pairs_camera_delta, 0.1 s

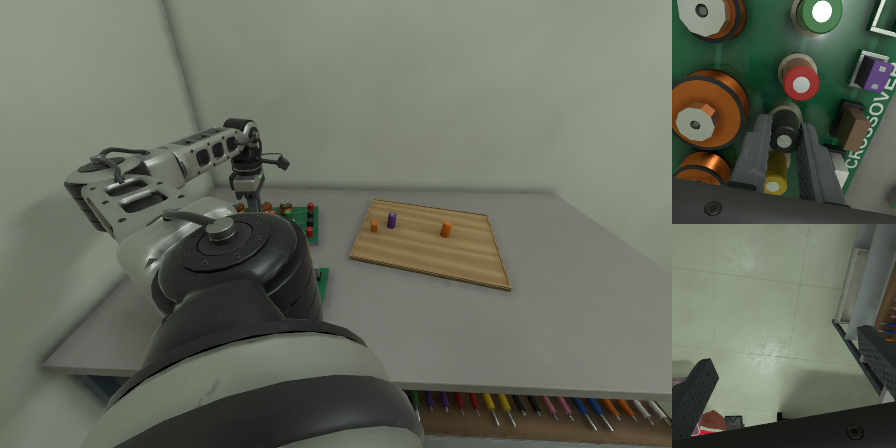R 358 126 -131, 0 83 55, -31 -52 79, 110. L -209 -25 692, 0 83 55, 5 55 -83, 20. Base. Head 72 33. Camera 408, 0 -84 -55

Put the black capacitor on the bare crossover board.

R: position x=+0 y=+0 z=+0 | L: rotation rx=-0.1 ry=+0.0 rz=+0.0 grip=+12
